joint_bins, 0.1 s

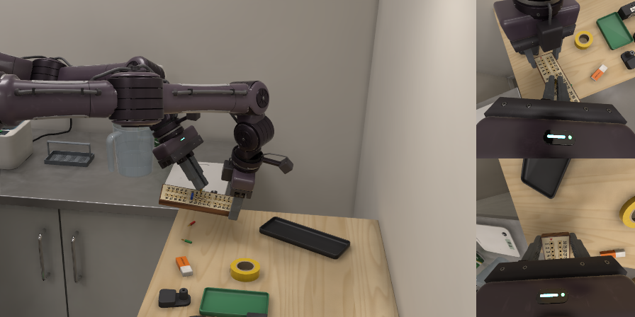R joints 93 30 -110 50 -71 30 -34, 629 -248 961, -1 30 -95, -54 -80 -24, 56. L joints 67 -3 -65 67 -63 -34 -110, 565 -205 1014, 34 -46 -82, -89 -44 -13, 5. Torso joints 786. Camera -79 -1338 1638, 50 77 -40, 84 -54 3

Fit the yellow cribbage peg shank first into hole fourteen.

128 128 128 128 128 128 128 92 127 132 129 138 123 125 135 0 128
